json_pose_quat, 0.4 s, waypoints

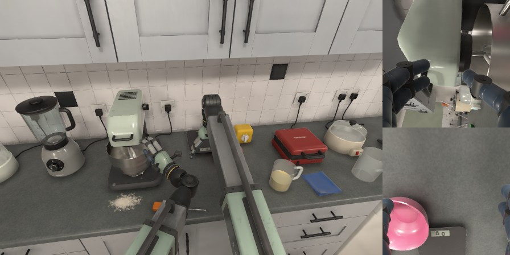R 682 -170 167, 0 0 -100, 0 100 0, 126, tips 0 -75 146, 12 74 147, -12 74 147. L 661 89 247, 80 60 9, 7 6 -100, 39, tips 0 29 145, 12 -28 147, -12 -28 147. Camera 48 -12 747, 82 -11 -57, -13 -99 0
{"right": {"position": [0.682, -0.170, 0.167], "rotation": [0.000, 0.000, -1.000, 0.000], "gripper": 0.126, "thumb": [0.000, -0.075, 0.146], "index": [0.012, 0.074, 0.147], "middle": [-0.012, 0.074, 0.147]}, "left": {"position": [0.661, 0.089, 0.247], "rotation": [0.661, -0.603, 0.304, -0.327], "gripper": 0.039, "thumb": [0.000, 0.029, 0.145], "index": [0.012, -0.028, 0.147], "middle": [-0.012, -0.028, 0.147]}}

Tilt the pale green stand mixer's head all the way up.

{"right": {"position": [0.683, -0.170, 0.167]}, "left": {"position": [0.617, 0.139, 0.243], "rotation": [0.653, -0.648, 0.277, -0.278], "index": [0.012, -0.027, 0.147], "middle": [-0.012, -0.027, 0.146]}}
